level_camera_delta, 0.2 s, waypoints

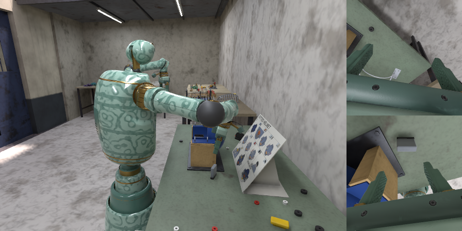R 206 410 901, -23 97 6, -26 0 -97, 70. L -74 212 1490, 0 100 0, -39 0 92, 110. Base. Camera 1327, 0 26 97, 100 2 0

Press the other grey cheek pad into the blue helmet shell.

R494527492501517504500 L500500500 B500500500
